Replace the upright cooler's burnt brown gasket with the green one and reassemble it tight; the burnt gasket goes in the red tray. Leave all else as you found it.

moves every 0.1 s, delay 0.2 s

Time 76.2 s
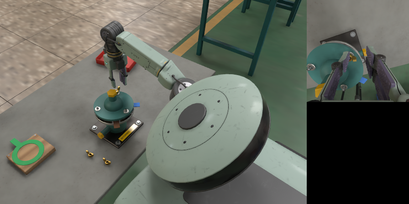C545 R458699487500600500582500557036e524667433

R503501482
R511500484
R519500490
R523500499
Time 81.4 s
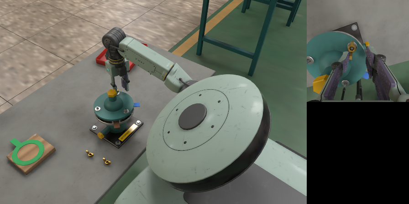C545 R463699479500600500582500557037e533668430

R501493509
R493487500
R484489504
R480496514
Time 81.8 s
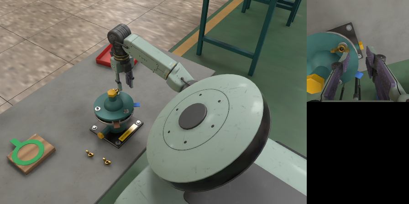C545 R465697483500600500582500557036e531666431

R484507513
R490513504
R494510492
R495504485
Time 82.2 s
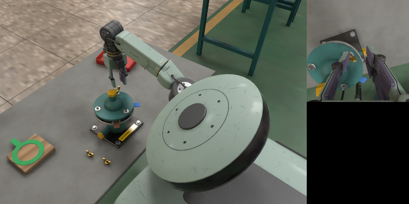C545 R458698487501600500582500557036e523667433

R504500486
R512500490500500501484
R505500493
R493500496499500500465
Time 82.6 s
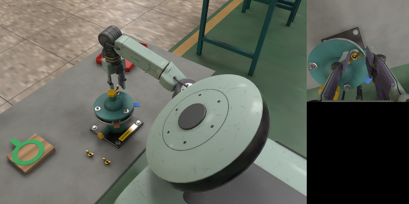C545 R459699482500600501582500557035e528667432

R490500498
hold
hold
hold
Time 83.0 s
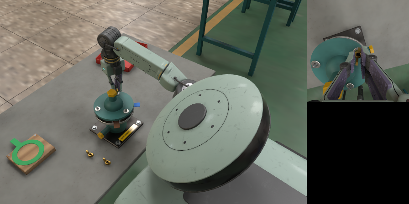C545 R456699481500600500582500557005e527667432

hold
hold
hold
R500499500500496500500
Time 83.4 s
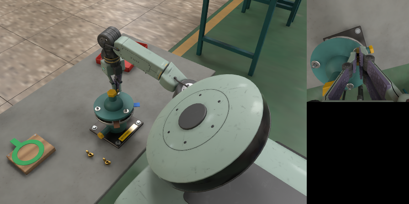C545 R456699481500600500582500557004e527667432

R500499500500477500500
R500499500500456500500
R500499500500447500500e500498499
R501499500500445500500
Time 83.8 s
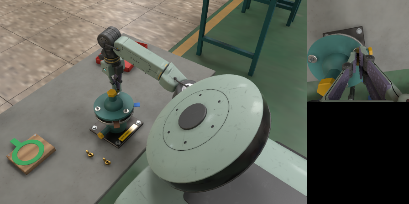C545 R456699481500600500549500587004e526669433

R501499500500445500500
R501499500500443500500e500499500
R500499500500445500500e500494498
R500499500500444500500
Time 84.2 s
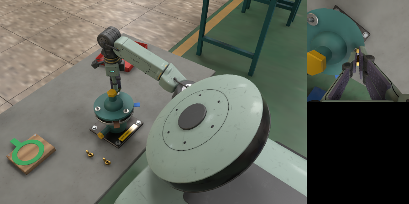C545 R456699480500600500469500595004e527668433

R501499500500443500500
R501499501500448500500e501496498
R500497501500468500500
R500495500500489500500
